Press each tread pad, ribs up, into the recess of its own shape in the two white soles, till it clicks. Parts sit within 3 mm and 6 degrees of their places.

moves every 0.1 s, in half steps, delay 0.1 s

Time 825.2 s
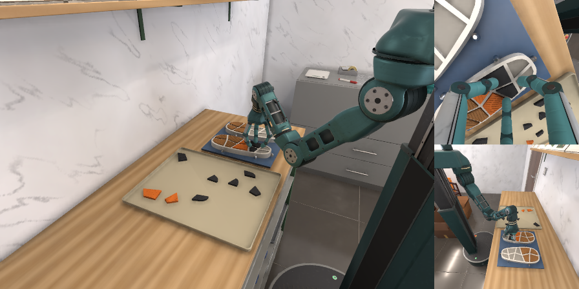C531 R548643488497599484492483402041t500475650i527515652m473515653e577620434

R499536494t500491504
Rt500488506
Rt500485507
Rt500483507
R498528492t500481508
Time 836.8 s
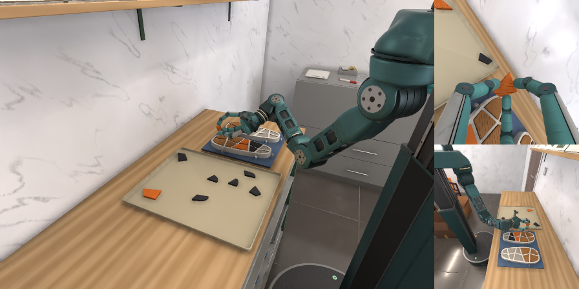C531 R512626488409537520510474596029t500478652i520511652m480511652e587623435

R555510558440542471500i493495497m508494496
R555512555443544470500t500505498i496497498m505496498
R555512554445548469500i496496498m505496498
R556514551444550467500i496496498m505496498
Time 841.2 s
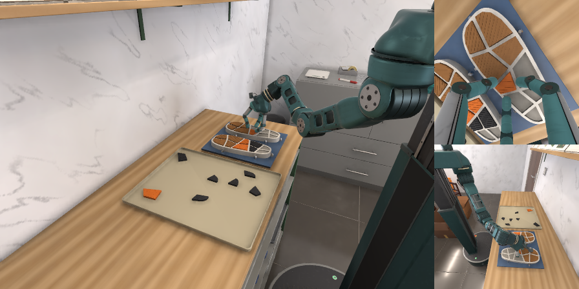C531 R550641524482598507598519494039t500472652i524514653m476514652e591605456

R478500519523504482500
R487506511514502489500
R497512504
R502522499
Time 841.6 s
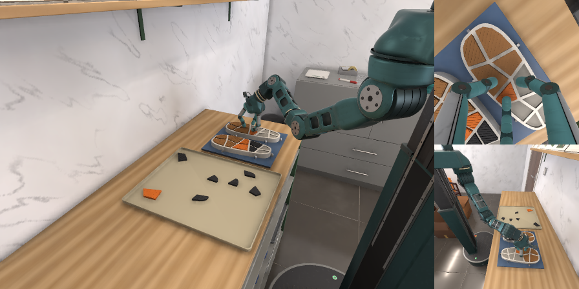C531 R546642527493598519599509494039t500472652i524514653m476514652e586606454

R503530496
R503536496
R502538499m496502503
R499536503m493504505
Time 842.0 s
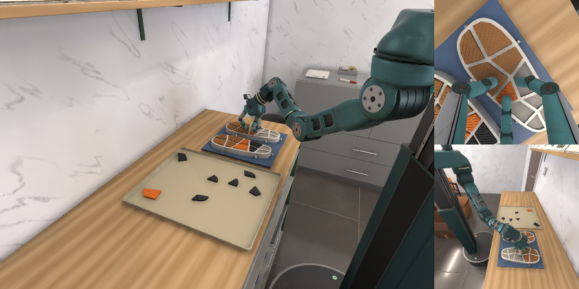C531 R547644526492598520599509494035t500472652i524514653m482511648e586607453

Rm491505507
Rm489506508
Rm487507509
R498526505m486508510
R499502503m484509510
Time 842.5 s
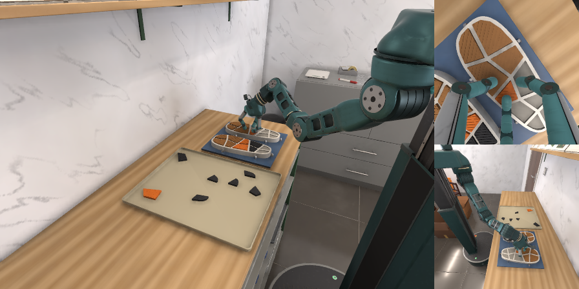C531 R547644526492598520599509494035t500472652i524514653m482510648e586607453

R496478497497498499500t500497500i503502500m480512509
R485470483495492498500t500491500i507504500m474515505
R470468466492486497500i507504500m477513501
R449462445486480494500m497502497
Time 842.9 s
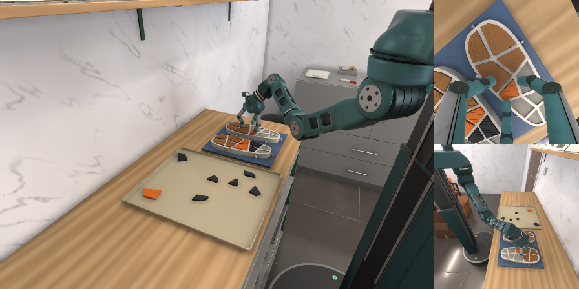C531 R545640524493598516600508498056t500467652i528516653m462522657e586606454

R429462432480474490500m508495496
R419466424477472489500m511493497
R414470417477472489500
R413472411479474488500
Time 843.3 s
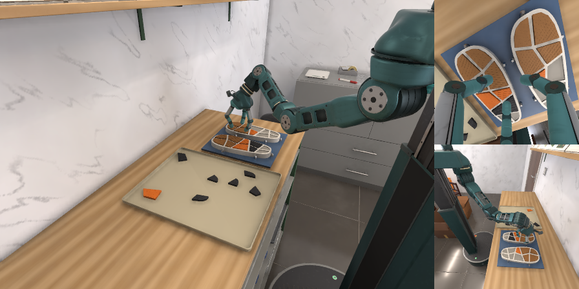C531 R530632508498600501599502516059t500463652i532518653m466520653e576600455

R414474408481474489500m502499499
R414478408485476492500
R412480409487478491500
R412482409489480492500
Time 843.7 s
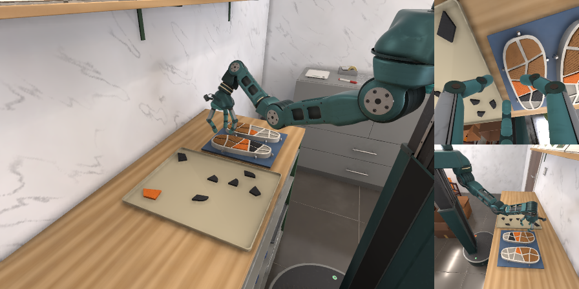C531 R511627488507599489594497534057t500463652i532518653m468518652e562593451

R414482408493480495500
R416484407496482495500
R415484406496484497500
R415482406500486500500
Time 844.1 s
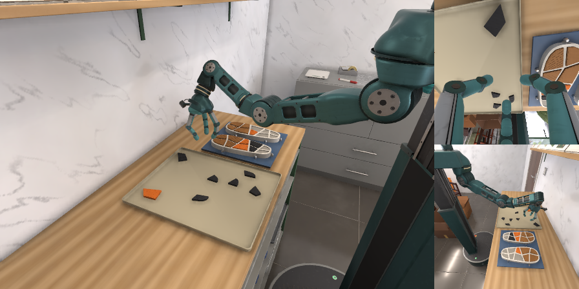C531 R492623468514598486588494548057t500463652i532518653m468518652e548586443

R417482407502486504500
R416484405503486505500
R416484405505488506500
R416482405507490510500
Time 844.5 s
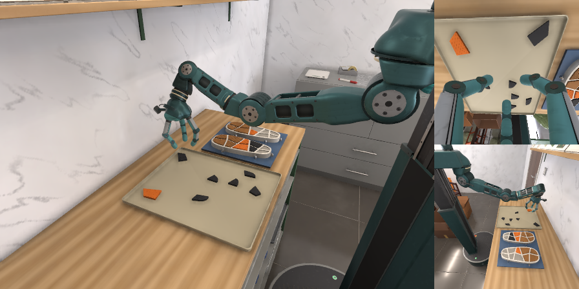C531 R474619447514598489582495557057t500463652i532518653m468518652e536580432

R419484406508490512500
R424484410509490514500
R432484418509492514500
R447488437508494512500
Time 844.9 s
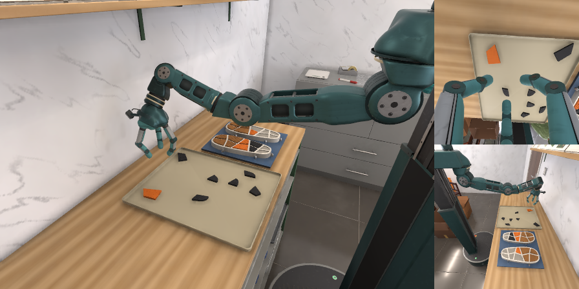C531 R457616427507600496578498562057t500463652i532518653m468518652e528573420

R460490453507496510500
R476496474503498507500
R490498489
R497500499501500502500
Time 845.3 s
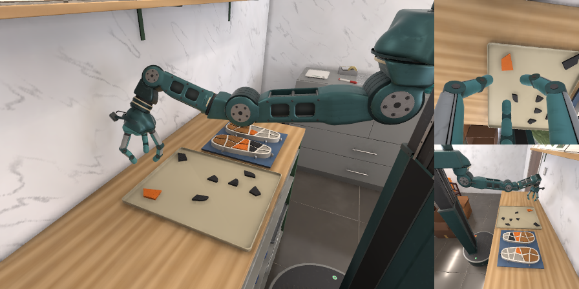C531 R449614418501600500577499564057t500463652i532518653m468518652e524570412

hold
hold
hold
R500508500e501510502
R500520500e500524500
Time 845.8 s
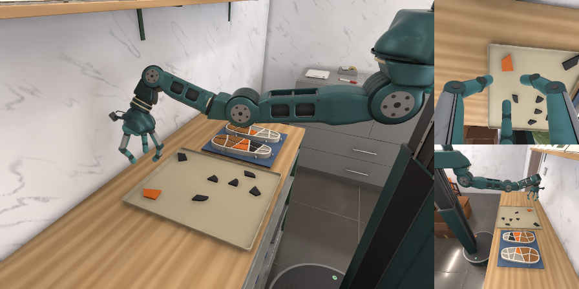C531 R449614418500600500577499564057t500463652i532518653m468518652e524570412

R500534500e502536499
R500544500e503544501
R500556500e503550501
R500554500e501550502
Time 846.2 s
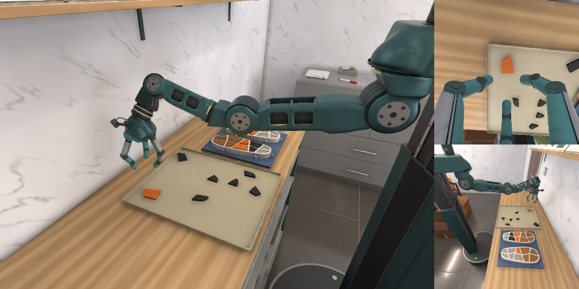C531 R449621418500600500577500564057t500463652i532518653m468518652e524577412

R500548500e500548500
R500544500e500546500
R500544500e500546500
R500544500e500546500
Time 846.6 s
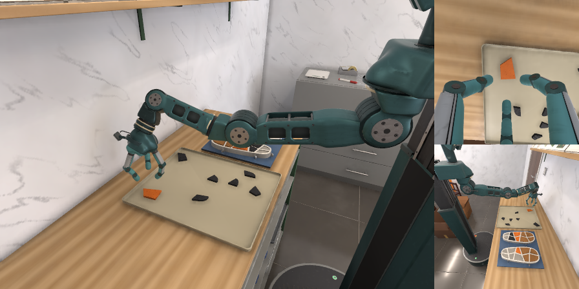C531 R449632418500600500577499564057t500463652i532518653m468518652e524588412

R500544500e500546500
R500542500e500544500
R500532500e498538501
R500518500
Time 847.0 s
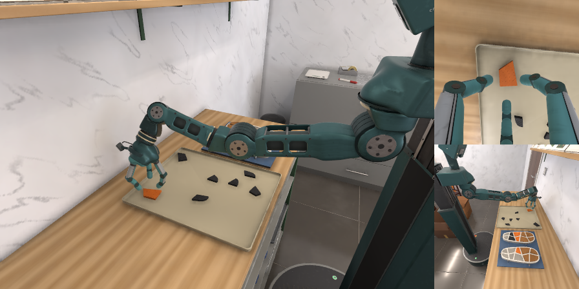C531 R449642418500600500577500564057t500463652i532518653m468518652e524598412

hold
hold
hold
hold
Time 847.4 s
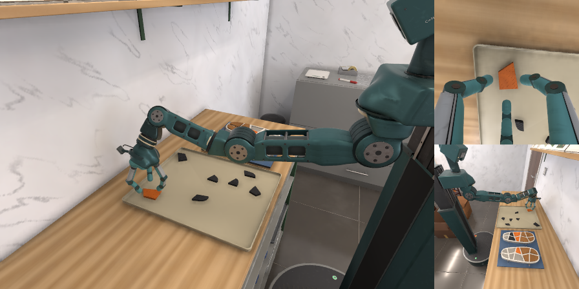C531 R449644418500600500577499564057t500463652i532518653m468518652e524600412

R503518501
R506534499498500501500
R504536500
R500528500
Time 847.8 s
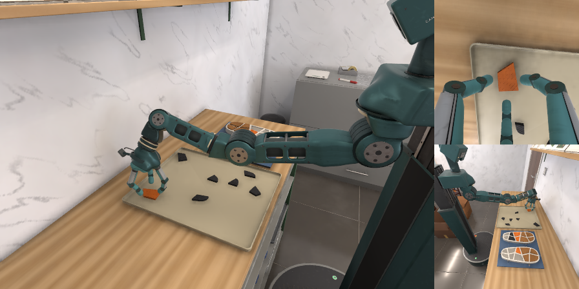C531 R449648418500600500577500564057t500463652i532518653m468518652e525604412

R500524500
R500520500
R500510500
hold
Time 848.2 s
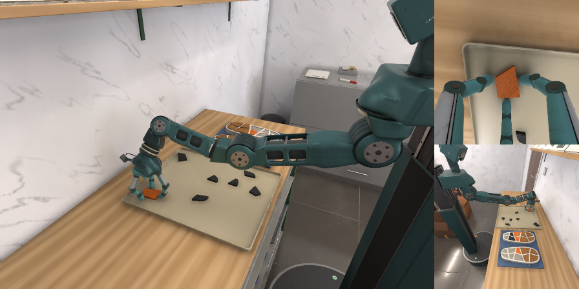C531 R449652418500600500577500564056t500463652i531518652m468518652e526606412

hold
Rt500502500i498499500m502499500
Rt500504500i496498500m503498500
Rt500504500
Rt500504500m503498500
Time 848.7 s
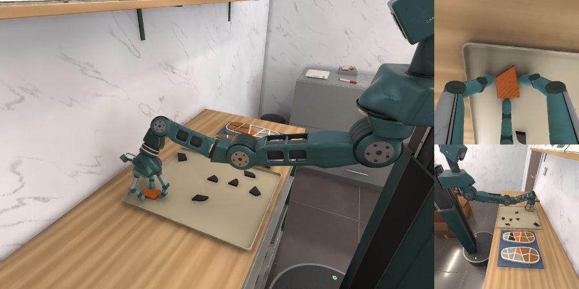C531 R449652418500600500577500564054t500465652i531518652m469518652e526606412

Rt500504500i496498500m503498500
Rt500504500
Rt500504500i496498500m503498500
Rt500504500
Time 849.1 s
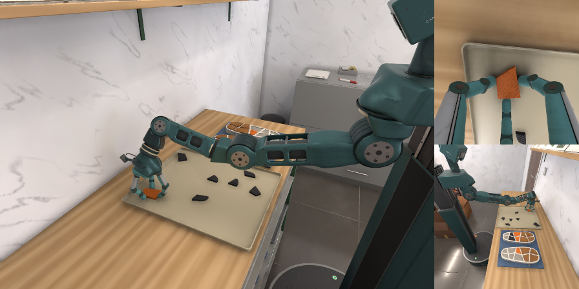C531 R449652418500600500577500564046t500470652i528516652m472516652e526606412

Rt500500501i500500501m499500500
Rt500503499i496498499m504498499
Rt500506497i491495497m508495497
Rt500507497i490494496m510494497
Rt500508497
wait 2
R500488500
R502472504
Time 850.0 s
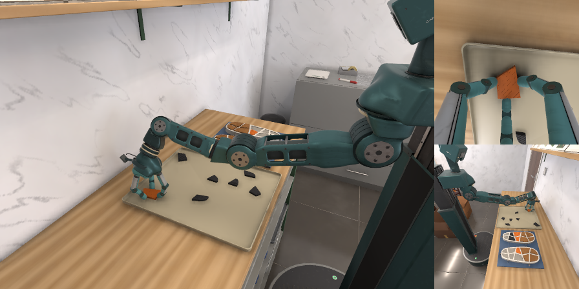C531 R449653418500600500577500564043t500472652i527515652m474515651e526606412

R510462517499498498500
R525462534496492495500
R542454555495486494500
R554448572494486492500
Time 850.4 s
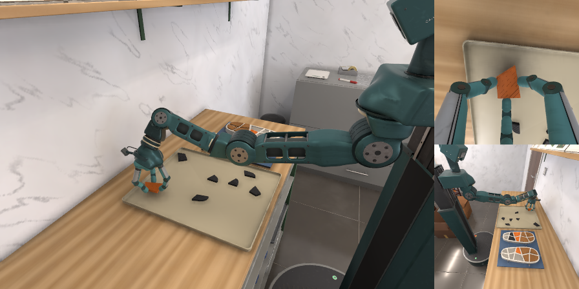C531 R452646422502600499575500566043t500472652i527515652m474515652e526603415

R565450584491490491500
R573454591490494489500
R577464596491502486500
R580474597491510486500
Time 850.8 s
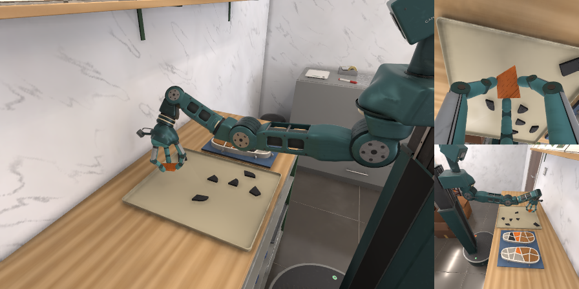C531 R466635439508599493569500572043t500472652i527515652m474515652e530597427

R582482596491518486500
R581486594491520486500
R584488595492522488500
R584492595494524492500
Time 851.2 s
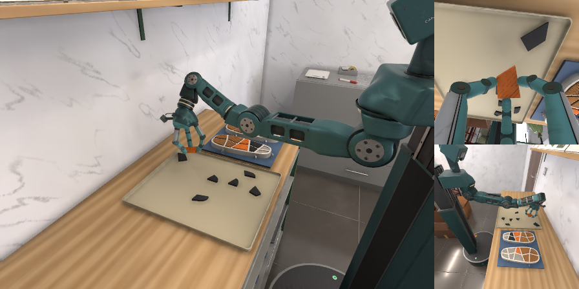C531 R483631460516598485577497564043t500472652i527515652m474515652e538593441

R585494594497526493500
R584496593497524495500
R586498592499522498500
R588500591503520501500
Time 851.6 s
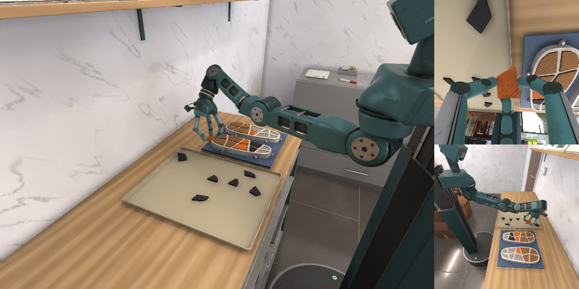C531 R502629481518596478587495549043t500472652i527515652m474515652e549590454

R590502590506516504500
R589504588510510506500
R591506587511506510500
R592510585514504511500
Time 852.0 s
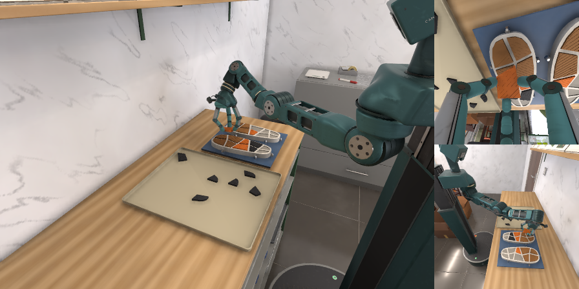C531 R521630500512597480592497538043t500472652i527515652m474515652e562589463

R594516584515502513500
R594524579515502517500
R587530571514506520500
R580536564512508521500
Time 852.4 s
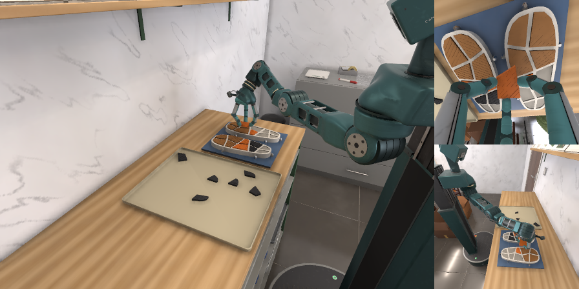C531 R541633519501599490593503536043t500472652i527515652m474515652e578591470

R558532547509510518500
R542526533505510515500
R522516518503506510500
R511508508
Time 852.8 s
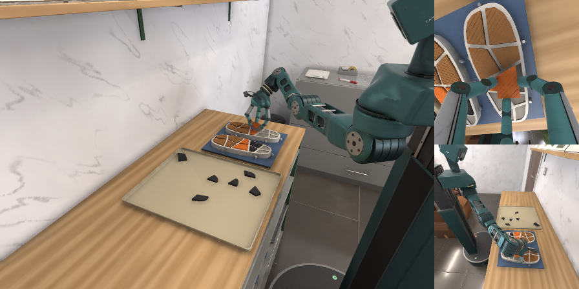C531 R554640530486599496595514529043t500472652i527515652m474515652e590595473

hold
hold
hold
R498506501501500502500t500505499i494495499m506497498
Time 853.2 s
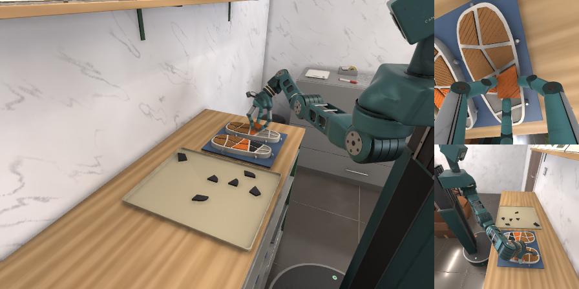C531 R556641531485599497595515529043t500472652i527515652m474515652e592595473

R498512501t500504499i496496499m505498498
R499512503t500503499i497497499m503499499
R501510502t500502499i497497499m502499499
R503506501502500499500t500502500i498498500m502500500
